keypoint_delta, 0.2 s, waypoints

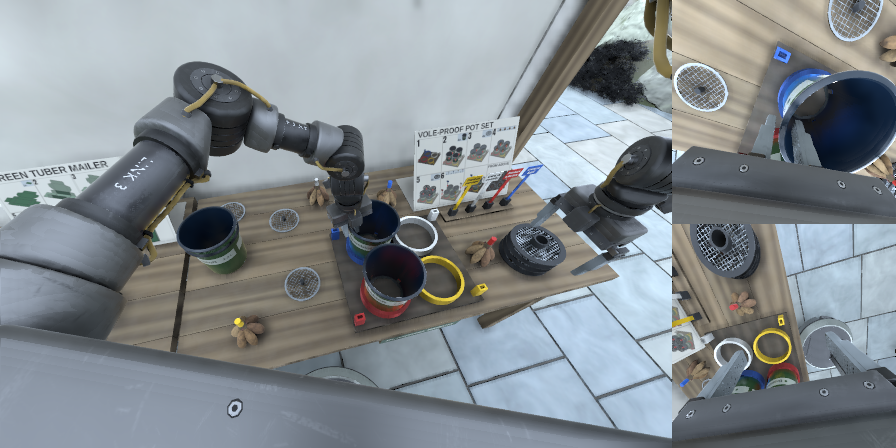R 464 435 274, 0 100 0, 21 0 -98, 110. L 44 585 418, 9 100 4, 91 -10 41, 24. Base. Camera 750, 0 80 60, 100 0 0

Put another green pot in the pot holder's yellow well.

R500500500 L500490500500500500500500500
